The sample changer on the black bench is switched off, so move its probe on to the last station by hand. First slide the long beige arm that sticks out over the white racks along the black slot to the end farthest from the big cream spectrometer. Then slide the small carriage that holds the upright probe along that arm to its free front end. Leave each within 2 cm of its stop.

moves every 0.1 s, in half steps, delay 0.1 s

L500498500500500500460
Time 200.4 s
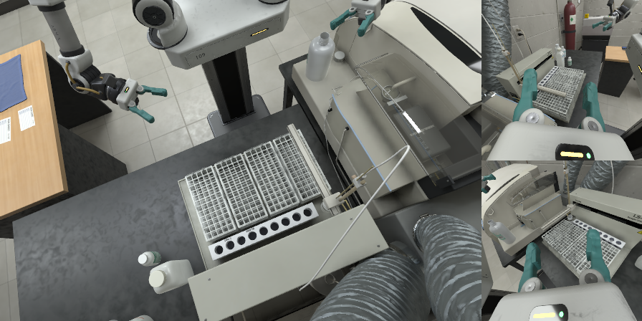C569 R430648348591529469471492405072e395567404 L555646396430507429435534568072e558588479

L495494493502496500460
L486488483506490499460
L475480468512484499500
L466474455518478502460
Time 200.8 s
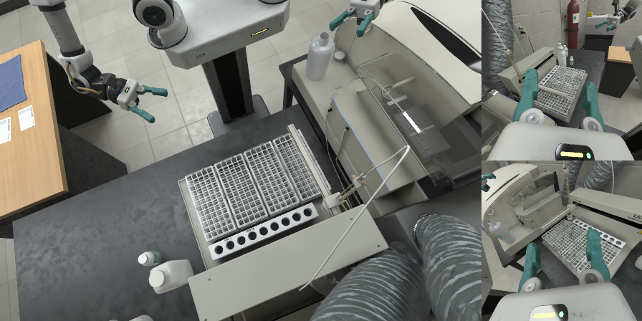C569 R430648348591529469471492405072e395567404 L553644393433509426432532565060e556586479

L459476444522474504460
L458482436522470506468
L460494428521468508500
L467506425523468512500
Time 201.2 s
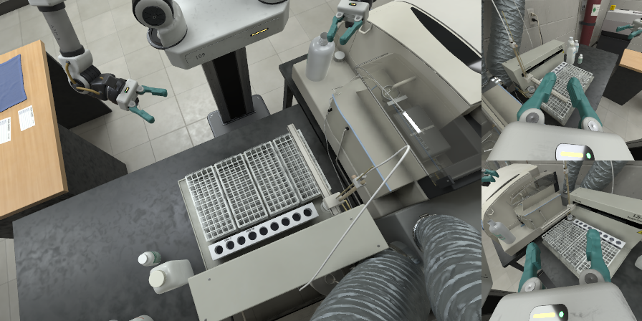C569 R430648348591529469471492405072e395567404 L545640381448519417420521556006e548576475

R500498502 L473526423523470516500
L479546422520470520500
L486556434518474518500
L494552455517482514500e566568484
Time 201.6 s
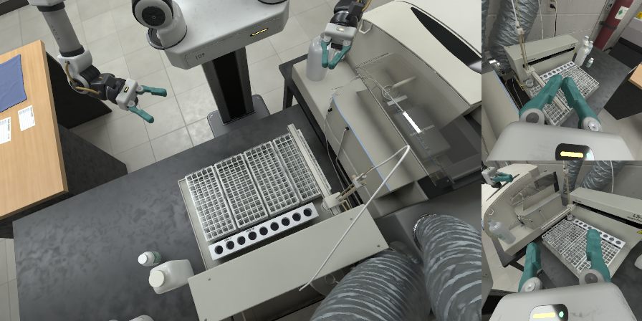C569 R430648348591529469471492405072e395567404 L540647365462527411408504540000e554579470

L499546468513488511500e554562485
L492550473513490511500e529516444
L492556473513490511500e480438368
L503560466513488507500e451420333
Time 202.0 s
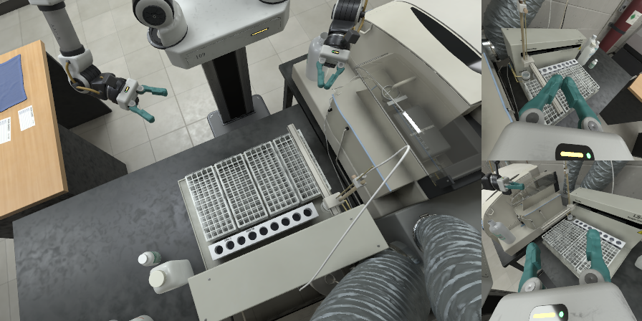C569 R430648348591529469471491405072e395566404 L538657358467532411406491532000e566589464

L510562461514486505500e456456347
L508578461520484506500e474498371
L507596465524482506500e483524380
L507608466526482504500e480538384
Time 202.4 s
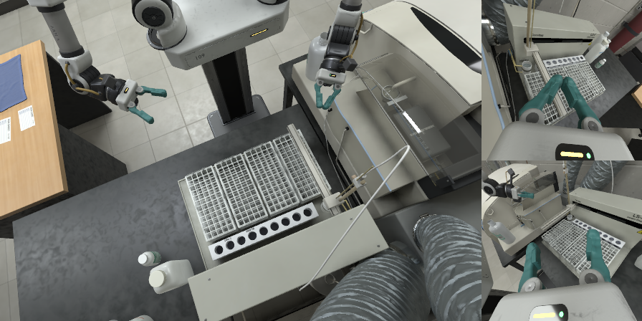C569 R430648347591529469471492405072e395567404 L540672350473541413404484522000e559580433

L507614468528482501500e472546387
L503616468529482495500e462552390
L501616470527484490500e446556391
L499608470519490486500e429562393
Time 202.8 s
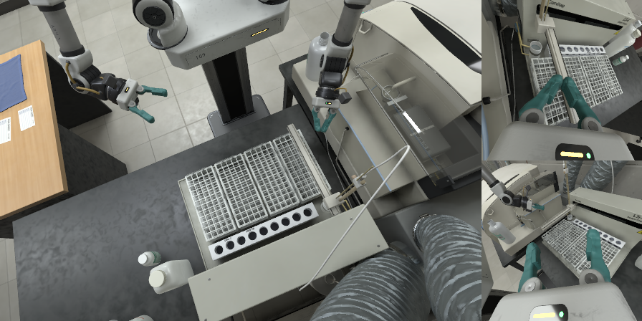C569 R430648347591529469470492405072e395567404 L541695342483556419402481507000e554590410

L499594472510496479500e420564404
L498574478502500478500e419560422
L497552484498502480500e429552443
L499534490495502486500e453540466
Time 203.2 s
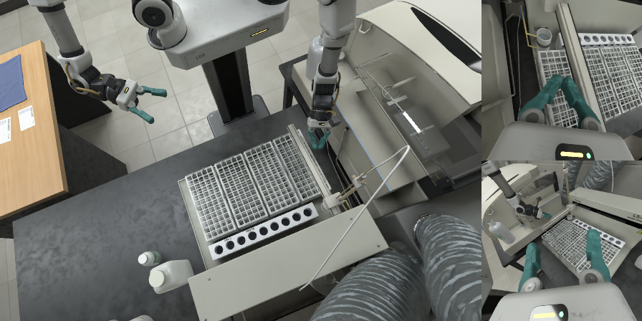C569 R430648347591529469471492405072e395566404 L541713336492562422400494505000e540602391

L498520496495502489500e470528479
L500512502e481516488
R502498502 Le490506495
hold
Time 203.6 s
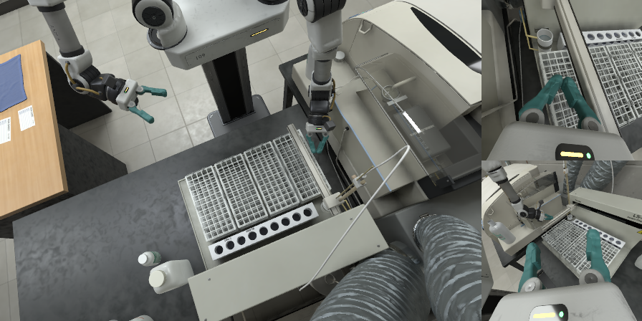C569 R430648347591529469471492405072e395567404 L541717335495560420400500506000e532608386

L500498502
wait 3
L502500504
L501500506
hold
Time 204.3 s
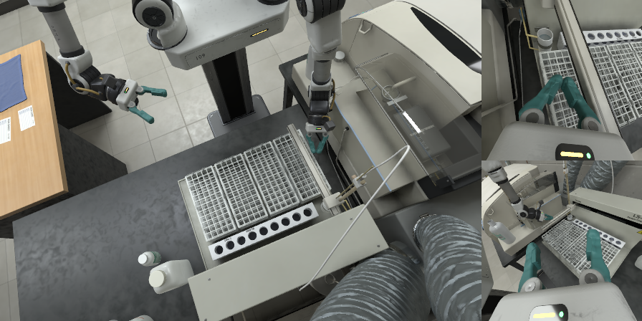C569 R430648347591529469471492405072e395567404 L541717335495560420400500506000e532609386

hold
hold
R501510490504500504500 L486498495500502500500e484500495
R500526476509500511500 L469498489500506500500e461504486
R496542455515502515500 L449498481498508500500e441504483
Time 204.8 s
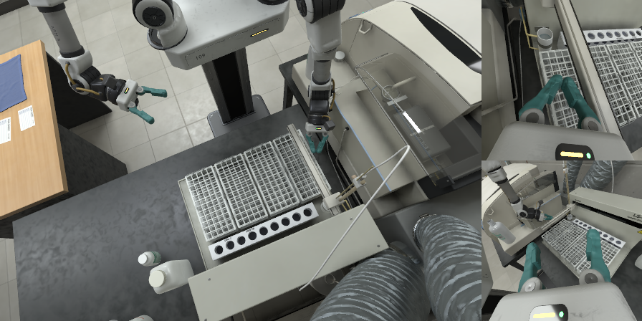C569 R430649347590530470471492405072e395567404 L540717335495560420400500507000e531609386

R495552439518504520500 L434498474498510500500e423510481
R497558423518508524500 L415498466498514502500e407512484
R496558413516512524500 L401498463498518502500e399518489
R498554407512518521500 L391498460498520500500e388518498
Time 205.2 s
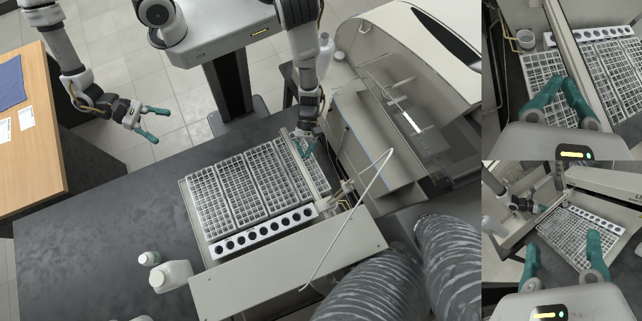C569 R430659334585545473469500405072e390572395 L528717330489559420401500514000e516610382

R501548406508522521500 L383498459496520500500e389522506
R505542402504526518500 L381498459496520502500e405522511
R507538400503530514500 L379496459498520502500e414524516
R507534400501532510500 L381496461498520502500e432522516
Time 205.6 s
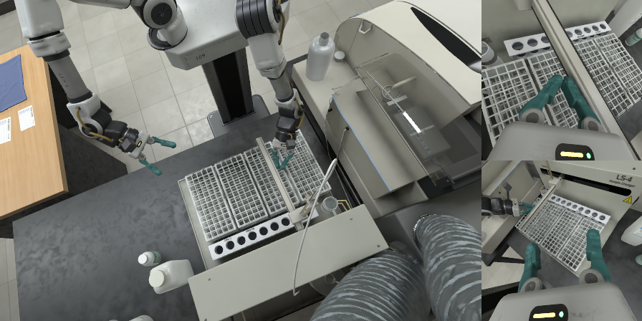C569 R430670314574558466457502410072e389580383 L506717321478558421404500527000e495614383

R509532398499534508500 L381496461496522502500e457518512
R511530399497536506500 L383496461496522502500
R513528401496538502500 L383498461498520502500
R515528405496540500500 L381498461498520502500
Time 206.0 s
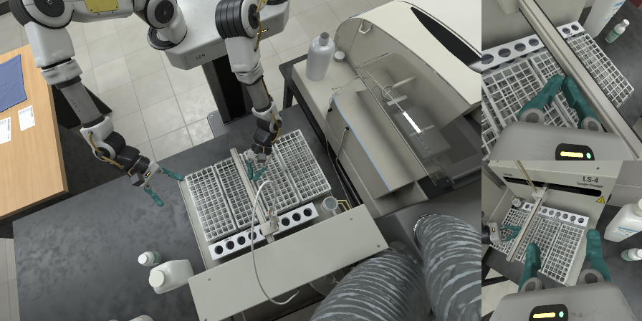C569 R432678293562562451438500421072e390589372 L483717312467556424408500540000e485618385

R514532411494540497500 L379496461496522502500
R515534423496536498500 L381496461496522502500
R512532435496530496500e453634492 L383496463496520502500
R508528451496524496500e462628501 L395494466498516502500
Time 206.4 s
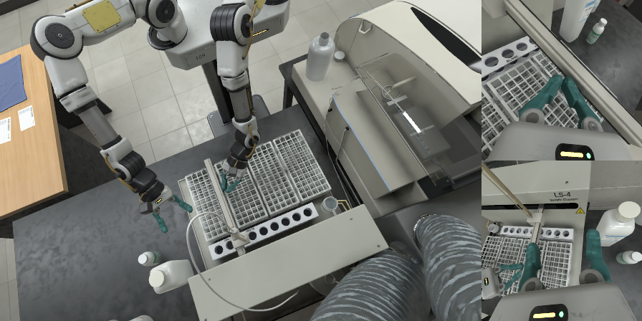C569 R436685274548560436420499440072e387605365 L460717303456555429415500553000e481625387

R503524464496518498500e482604498 L408494472498512502500
R506518478498510500500e496564496 L428494477
R507512491498506500500 L445496483
R504504498 L463496491
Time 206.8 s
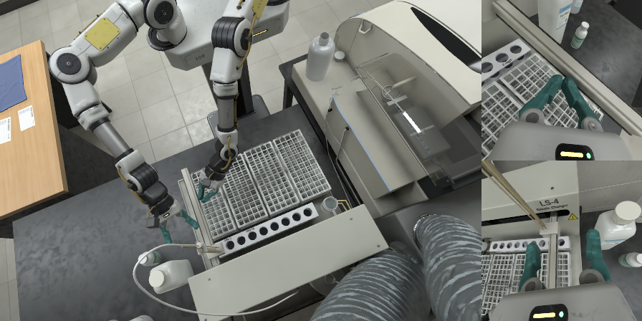C569 R438691266541559430414500450072e383624364 L441717296450555433420500559000e480635388

L478496496
L488496499
hold
hold
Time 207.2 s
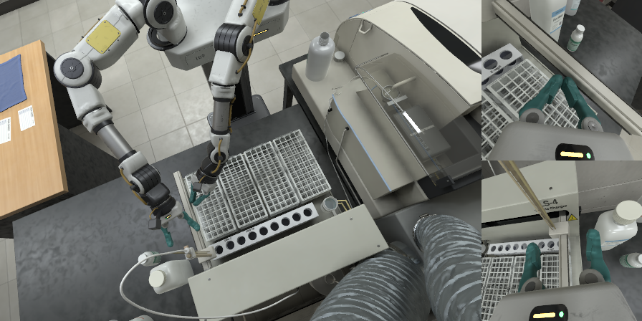C569 R438692265540558429413500451072e382628364 L435717294450554432420500560000e481640388

hold
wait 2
R503496506
hold
L502496504
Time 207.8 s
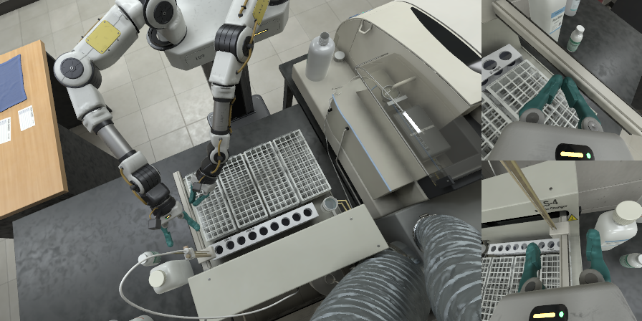C569 R438692266540558429413500451072e382628364 L435717294450554432420500560000e481640388

hold
hold
L517492514500498500500
R504500502 L534484523500496500540
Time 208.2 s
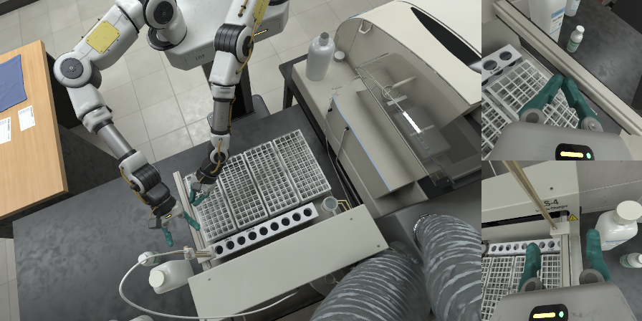C569 R438692266540558429413500451072e382628365 L435717294450554432420500560000e481640388

R512516501500504500500 L553474533500492500540
R522536496500512500500 L569468540502490500540
R531554487500518500500 L580462543502490500540e500412504
R536564477500520500500 L584458546502488498540e506416505
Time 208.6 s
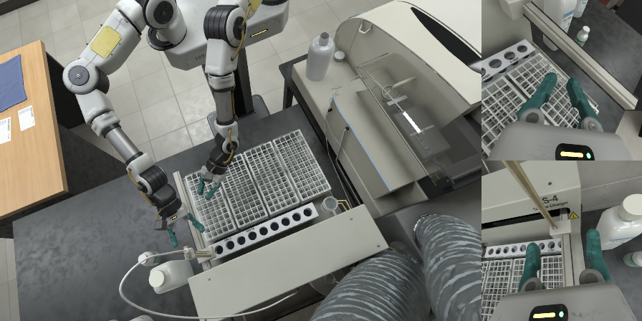C569 R441697265536558427410500455072e383635364 L447711301454554430416500555029e478626388

R533562471500516502500 L588456546500488498533
R527550468 L586456546500488500500
R519532472 L577458541502492500500
R512518475 L563464536502494500500
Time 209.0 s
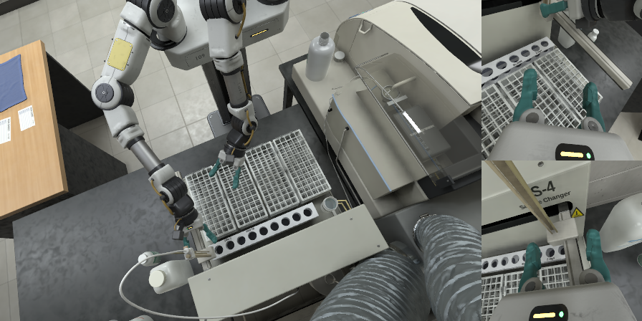C569 R447709258530559425407500463072e394649361 L465703310460555426412500548072e479609390

R508508483 L548474526
R505502488498500500500 L532482519
R504500496 L517490510
R502498500
